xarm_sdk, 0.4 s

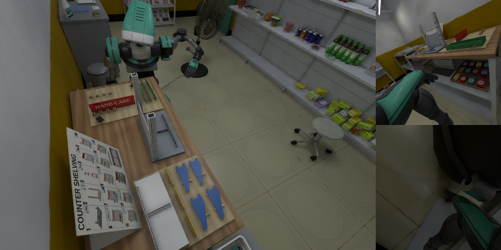R 229 -356 72, 34 -68 -65, -16 64 -76, 96, tips 16 -12 123, 26 143 98, 0 130 120, -18 145 98, -40 123 85. L 342 346 760, 12 -40 -91, -85 43 -30, 96, tips 15 12 123, 21 -106 124, 4 -106 125, -13 -107 122, -28 -104 102. Base. Camera 1565 -96 1582, -61 26 -75, 29 95 9
right.set_servo_cartesian([228.5, -356.4, 72.4, -130.5, 6.2, -158.7])
right.set_gripper_position(850)
right.move_thumb(15.5, -12.3, 122.9)
right.move_index(26.2, 142.8, 98.2)
right.move_middle(0.0, 130.2, 120.4)
right.move_ring(-17.6, 144.7, 97.7)
right.move_little(-39.7, 123.1, 85.3)
left.set_servo_cartesian([342.4, 346.4, 760.3, -161.7, -16.9, -122.2])
left.set_gripper_position(850)
left.move_thumb(15.1, 12.0, 123.1)
left.move_index(21.1, -105.7, 124.2)
left.move_middle(4.0, -106.2, 125.3)
left.move_ring(-12.5, -106.9, 121.6)
left.move_little(-28.1, -104.4, 102.2)
base.move(0.0, 0.0, 0.0)

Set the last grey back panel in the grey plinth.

right.set_servo_cartesian([221.0, -365.9, 73.3, -128.7, 5.5, -158.4])
right.move_thumb(15.5, -12.2, 123.0)
right.move_index(26.4, 143.9, 96.0)
right.move_middle(12.8, 131.6, 116.7)
right.move_ring(-17.5, 144.8, 97.6)
right.move_little(-39.7, 123.3, 85.4)
left.set_servo_cartesian([342.7, 346.0, 760.7, -161.7, -16.8, -122.2])
base.move(0.0, -0.1, 0.0)
